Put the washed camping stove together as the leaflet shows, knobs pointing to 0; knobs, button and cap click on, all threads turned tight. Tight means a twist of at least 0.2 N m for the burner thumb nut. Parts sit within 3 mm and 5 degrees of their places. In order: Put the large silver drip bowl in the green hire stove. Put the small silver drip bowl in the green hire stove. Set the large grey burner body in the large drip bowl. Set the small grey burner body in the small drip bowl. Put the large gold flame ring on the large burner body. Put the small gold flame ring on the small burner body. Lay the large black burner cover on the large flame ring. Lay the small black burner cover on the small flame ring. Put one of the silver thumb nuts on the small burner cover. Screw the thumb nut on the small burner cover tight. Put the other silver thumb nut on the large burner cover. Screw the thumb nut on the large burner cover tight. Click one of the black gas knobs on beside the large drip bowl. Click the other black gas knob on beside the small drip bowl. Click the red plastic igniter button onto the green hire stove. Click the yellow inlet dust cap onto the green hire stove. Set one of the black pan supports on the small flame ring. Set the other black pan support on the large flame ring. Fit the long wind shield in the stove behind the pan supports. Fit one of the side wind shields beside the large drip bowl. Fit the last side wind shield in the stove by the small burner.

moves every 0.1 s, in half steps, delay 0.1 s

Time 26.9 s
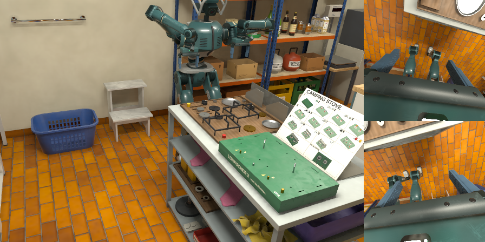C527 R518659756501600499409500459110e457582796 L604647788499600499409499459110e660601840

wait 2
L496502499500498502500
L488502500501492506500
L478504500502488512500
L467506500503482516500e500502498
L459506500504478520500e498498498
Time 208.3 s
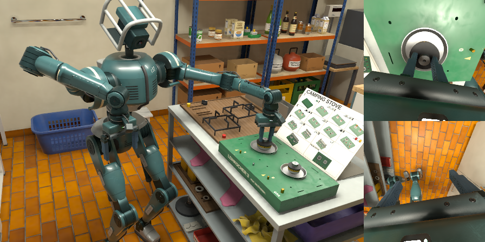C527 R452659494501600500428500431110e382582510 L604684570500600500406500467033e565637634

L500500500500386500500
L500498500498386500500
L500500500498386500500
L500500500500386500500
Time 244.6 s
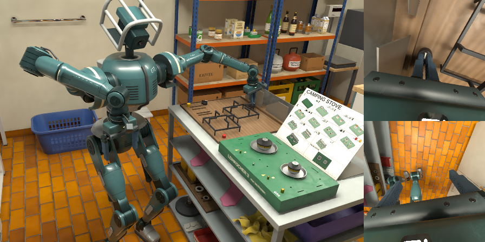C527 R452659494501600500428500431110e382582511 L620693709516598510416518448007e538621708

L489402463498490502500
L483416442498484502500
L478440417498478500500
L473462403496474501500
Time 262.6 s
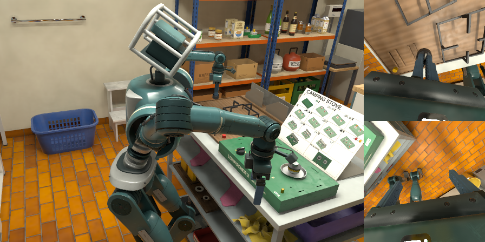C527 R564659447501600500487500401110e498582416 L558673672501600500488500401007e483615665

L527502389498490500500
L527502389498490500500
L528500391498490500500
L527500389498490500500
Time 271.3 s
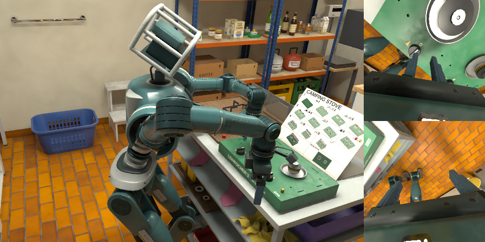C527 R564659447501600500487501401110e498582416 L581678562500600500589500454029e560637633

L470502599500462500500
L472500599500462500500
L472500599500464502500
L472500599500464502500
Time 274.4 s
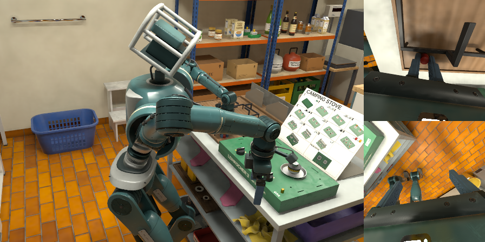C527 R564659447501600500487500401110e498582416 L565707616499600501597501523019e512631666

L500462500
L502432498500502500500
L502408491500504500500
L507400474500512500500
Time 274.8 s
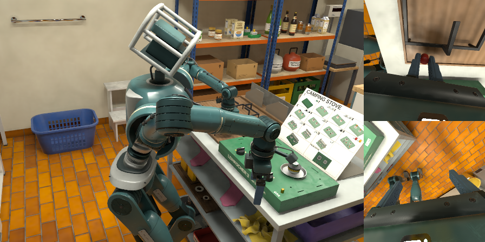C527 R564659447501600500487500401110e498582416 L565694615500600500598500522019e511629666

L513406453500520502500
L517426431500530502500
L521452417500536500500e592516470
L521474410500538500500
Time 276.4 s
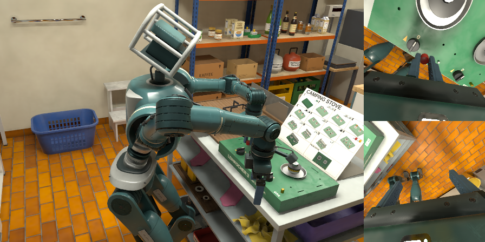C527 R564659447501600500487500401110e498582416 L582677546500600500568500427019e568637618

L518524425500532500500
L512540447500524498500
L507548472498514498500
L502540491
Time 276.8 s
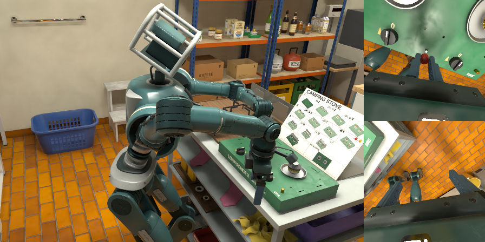C527 R564659447501600500487500401110e498582416 L584684534500600500554500416019e570640607

L500520498
hold
L500500500
hold
L500502500
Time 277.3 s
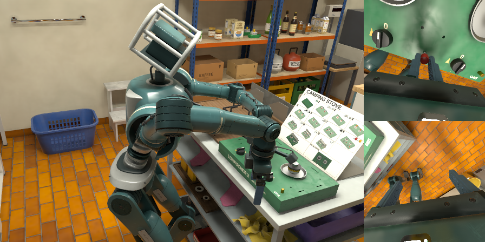C527 R564659447501600500487500401110e498582416 L584687534500600500553500415019e570642607

L500506500
L502510502
L502512502
L502512502
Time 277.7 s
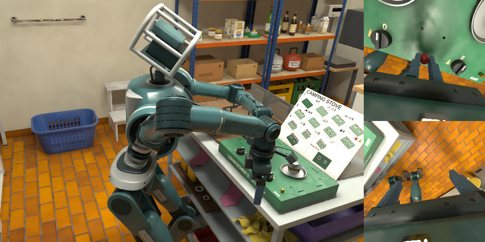C527 R564659447501600500487500401110e498582416 L585688534500600500553500415019e570643608

L500512500502500500500
L500514500e500500500
L500514500
L500510500
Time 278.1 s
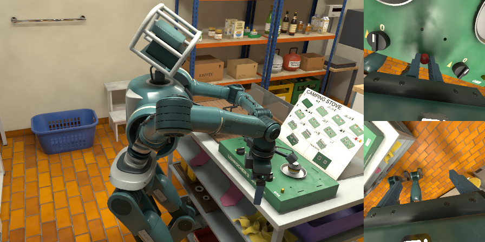C527 R564659447501600500487501401110e498582416 L585691534501600501553500415019e570643607

L500508500
L500502500
hold
hold
L500508500
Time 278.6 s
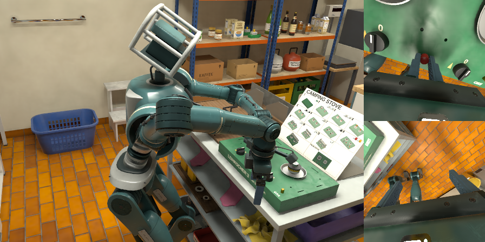C527 R564659447501600500487500401110e498582416 L585692534500600501553500415019e570644607

L500516500
L500516500
L500514500500500502500
L500516502
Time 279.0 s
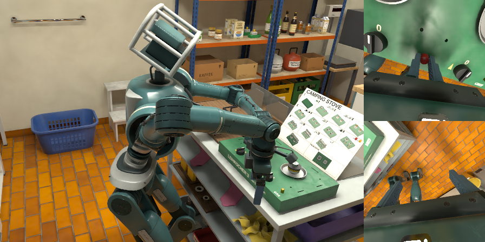C527 R564659447501600500487500401110e498582416 L585693534500600501553500415019e570644607

hold
L500512502
L500506502
L500500502
L500494500
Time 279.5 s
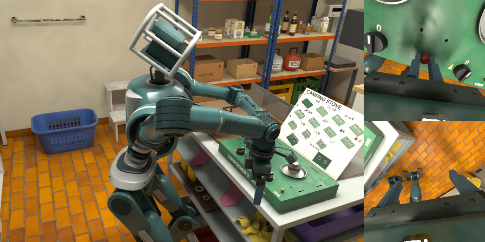C527 R564659447501600500487500401110e498582416 L585693534500600501553501415019e570644607

L500492500
hold
hold
L500492500500500500512
hold
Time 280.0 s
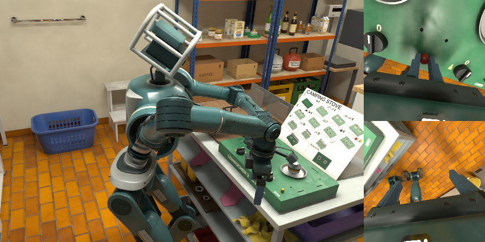C527 R564659447501600500487501401110e498582416 L585693534500600501554500416024e570644607

hold
hold
L500488502
L498464502
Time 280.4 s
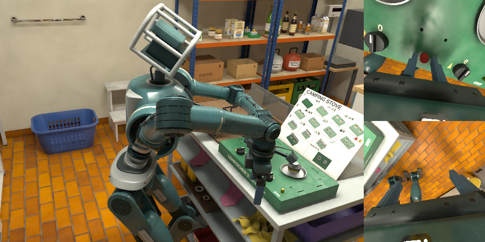C527 R564659447501600500487500401110e498582416 L585691534500600501553501416031e570644607

L495442515500502500500
L485432540500506500500
L474442568500510500500e484470566
L466468590500514500500e470482589
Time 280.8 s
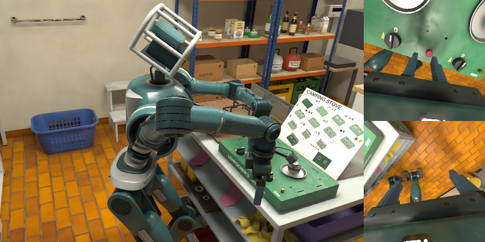C527 R564659447501600500487501401110e498582416 L582679542500600500550500413031e569638614

L462490601500516500500e458492598
L461500603500516502500
L461500603500514502500
L461500605500514502500
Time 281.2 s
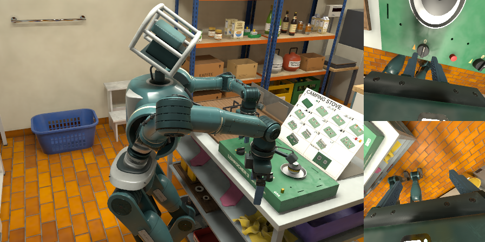C527 R564659447501600500487501401110e498582416 L574677563501600500540500409031e558637635

L459500606500516502500
L459500606500516502500
L461500603500516502500
L461500603502516502500
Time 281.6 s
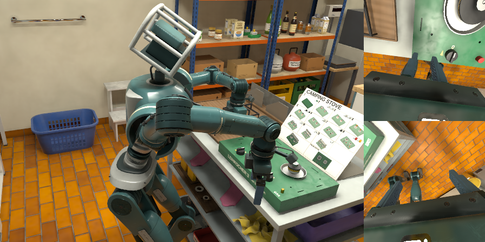C527 R564659447501600500487501401110e498582416 L566677585500600500530500405031e539634654

L461500603502516500500
L461498605500514500500
L461498605500514500500
L461498603500516502500
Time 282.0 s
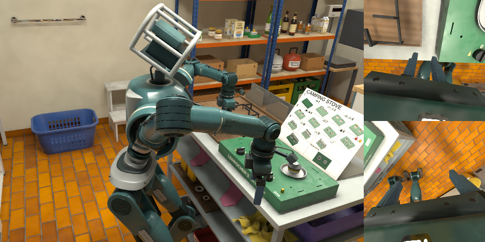C527 R564659447501600500487501401110e498582416 L558677607500600500520500402031e512628666

L463500603500516502500e372468513
L463498605502516500500e376472500
L463498603502516500500e380476493
L461498603500516500500e395476482
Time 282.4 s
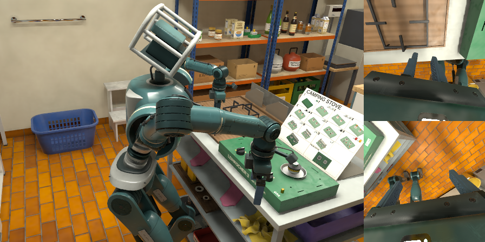C527 R564659447501600500487501401110e498582416 L550676628500600500508500400031e485622667

L463500603500514500500e406480477
L461500605502516500500e420486475
L461498605502516502500e432490476
L463498603500516502500e447496480
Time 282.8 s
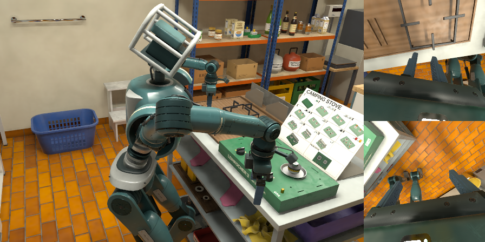C527 R564659447501600500487501401110e498582416 L542676650500600500497500400031e468618662

L463498603500516500500
L461498605502516500500
L461498605502516500500
L463498603502516502500
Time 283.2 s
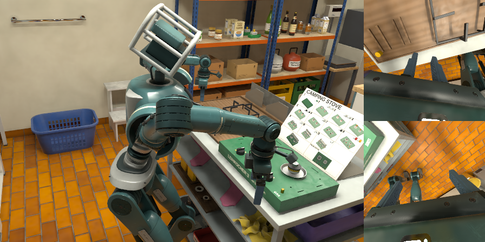C527 R564659447501600500487501401110e498582416 L534676672500600500486500401031e460618658

L463500603500514502500e493506497
L463500605500514500500e500512502
L463498605502516500500
L463498603502516500500
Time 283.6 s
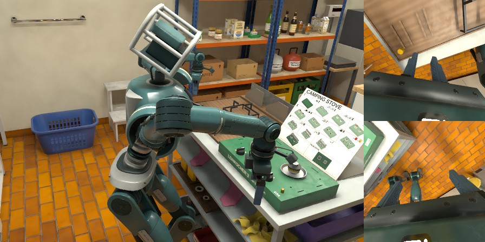C527 R564659447501600500487501401110e498582416 L526676694500600499475499403031e460619658

L463498603502516500500
L463498605502516500500
L465498603502516502500
L468500598502514502500
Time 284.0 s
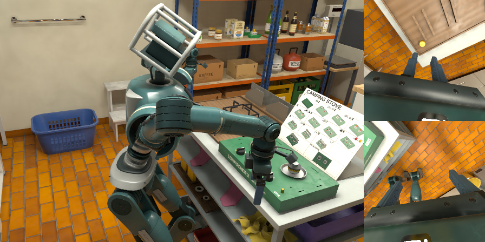C527 R564659447501600500487501401110e498582416 L518675715500600499465500406031e466620661

L473500583502512502500
L480500563502510500500
L487498539502506500500
hold
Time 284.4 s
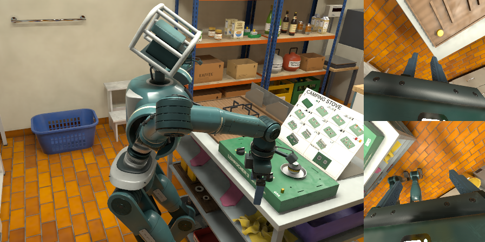C527 R564659447501600500487501401110e498582416 L513675728500600500458500409031e474621664

hold
hold
hold
B501498500
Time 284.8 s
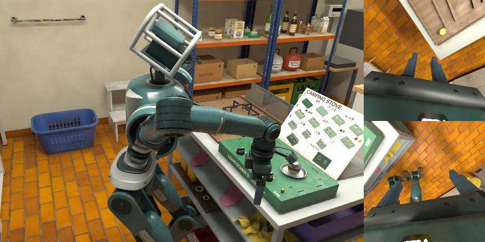C527 R564659447501600500487500401110e498582416 L513675729500600500458500409031e474621664

B505492501
B510483501
B514475502
B517471503
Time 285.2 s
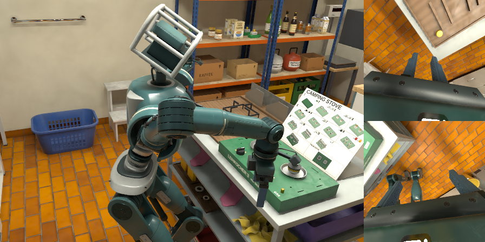C527 R567659441501600500488500401110e501582410 L515675723500600500459500409031e477621658

B517471503
B515475502
B511481501
B506490501
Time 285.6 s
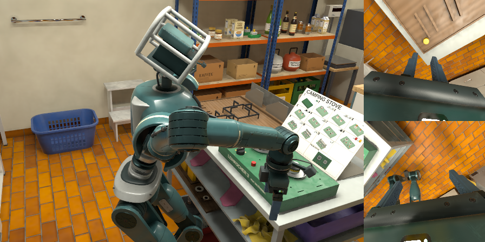C527 R572659430501600501488501401110e507582398 L519675711500600500459500409031e481621646

hold
hold
hold
hold
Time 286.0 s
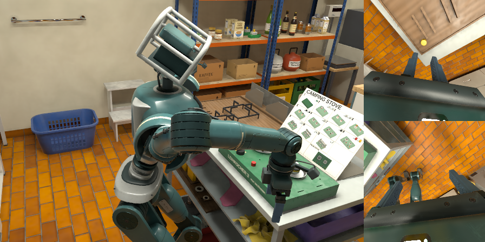C527 R573659430501600500488500401110e508582398 L519675711500600500459500409031e481621646

hold
hold
L500504500
L502518502
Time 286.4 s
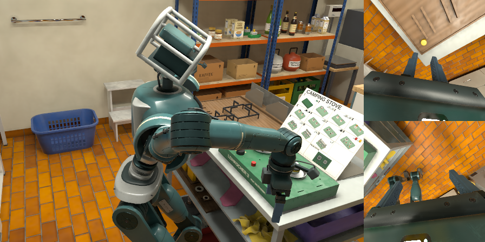C527 R573659430501600500488500401110e508582398 L519675711500600500459500409031e481621646

L505538503
L507558503
L507570503
L504574501
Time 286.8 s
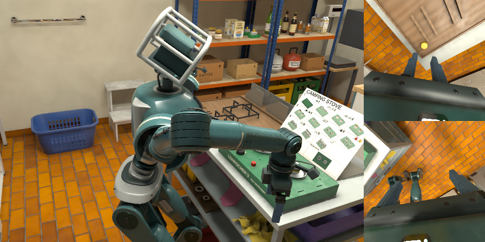C527 R573659430501600500489500401110e508582398 L520686711500600500459500409031e482624646

L500570502
L500556500
L500540500
L500520500
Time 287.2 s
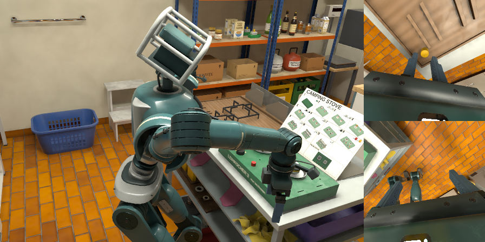C527 R573659430501600500489501401110e508582398 L521698712500600500459500409031e484628647

hold
L500500500
hold
L500502500
L498516498502500498500
L496532499
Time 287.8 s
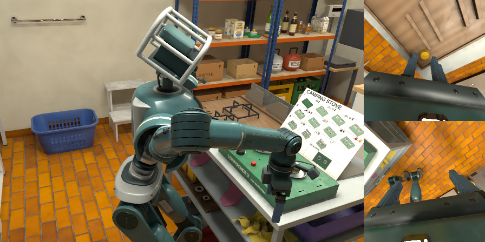C527 R573659430501600500488501401110e508582398 L521700711501600501459501409031e484629647

L496536501502502498500
L500530502
L500516500502500500500
L500506500
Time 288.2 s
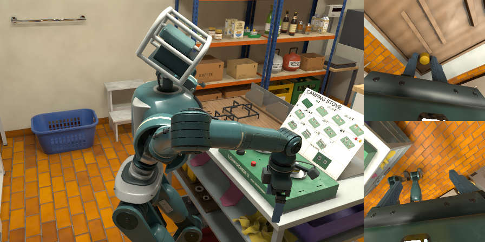C527 R573659430501600500488500401110e508582398 L520707712502600502459502409031e484631647

hold
hold
L500500500500500500469
hold
hold
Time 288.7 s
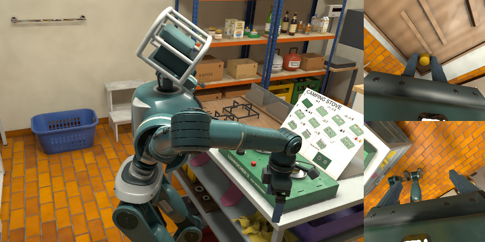C527 R573659430501600500488500401110e508582398 L520707712502600502459503409026e484631647

hold
L500496500
L500474500
L502446498
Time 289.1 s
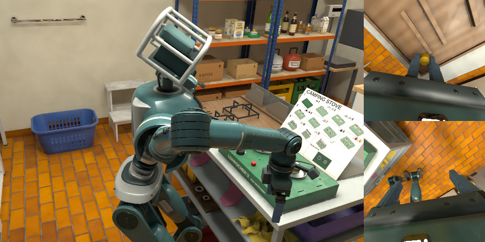C527 R573659430501600500488500401110e508582398 L520706712502600502459503409021e484630647

L503418493
L507400484
L515400462498498500500
L523412439498496500500
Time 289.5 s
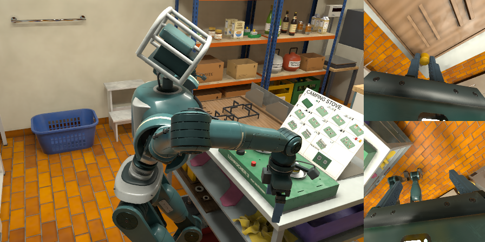C527 R573659430501600500488500401110e508582398 L521688709502600502459503409021e478623645

L531440417500494500500
L538464401500492500500
L542484392498492500500
L542496390496492501500
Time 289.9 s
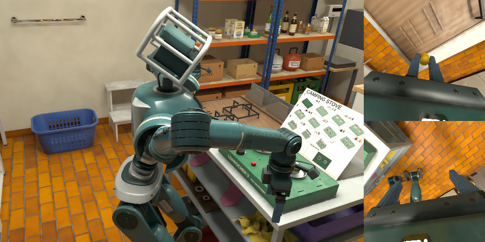C527 R573659430501600500488500401110e508582398 L528677692501600503463503407021e469618641

L542502388498492498500e477498488
L542502388498492498500e486500492
L542502388498492498500e495500497
L543502388496492501500e509498504
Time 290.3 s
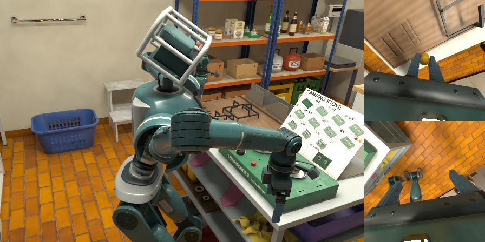C527 R573659430501600500488500401110e508582398 L536676669501600503469503405021e466617639

L544502390498492500500e512502508
L544502390498492500500
L542502390498494498500
L542502388498494500500
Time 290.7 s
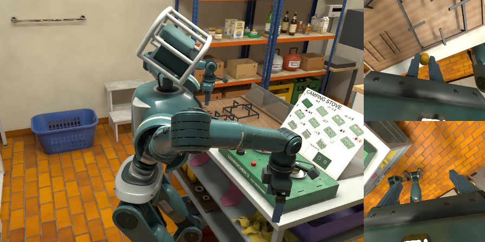C527 R573659430501600500488500401110e508582398 L545676647501600503474503403021e470617641

L542502390498492500500
L542502390498492500500
L540500392498492500500e578518526
L540500390498492500500e594526525
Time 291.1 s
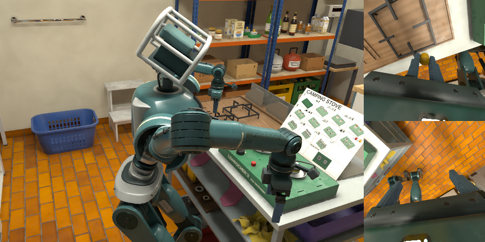C527 R573659430501600500488500401110e508582398 L554677624500600502479502402021e484618646

L540500392498492500500e608528520
L542500392498492498500e620532511
L542502392500492498500
L542500392500492500500
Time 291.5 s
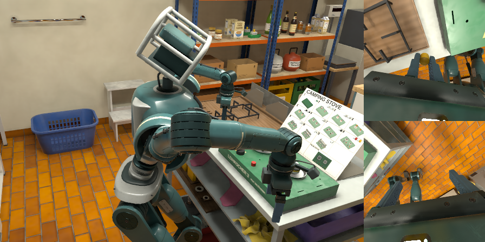C527 R573659430501600500489500401110e508582398 L562677601500600502485502401021e509625649

L540500392498494500500
L540500392498492500500
L540502392500492500500
L542500392500492500500
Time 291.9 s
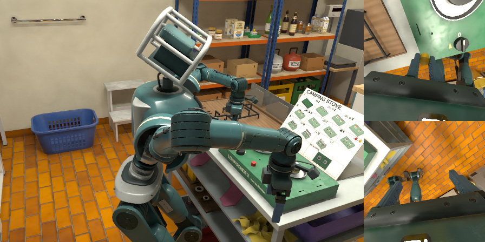C527 R573659430501600500488500401110e508582398 L571677578500600502490502400021e538634641

L542500392498492500500e615520423
L542500392498492498500
L542500392500494498500
L542500390500494498500
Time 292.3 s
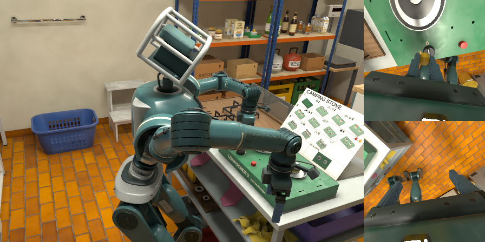C527 R573659430501600500489500401110e507582398 L579677556500600502496502400021e561637623

L542500392498492500500e571486405
L540502392498492500500e561476405
L543500394498492498500
L542500392500494498500
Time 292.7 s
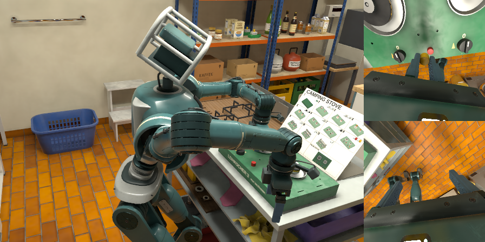C527 R573659430501600500488500401110e508582398 L588677533499600502501502400021e574635602

L542500392500494498500
L542500392498492498500
L542500392498492498500
L543502394498492498500
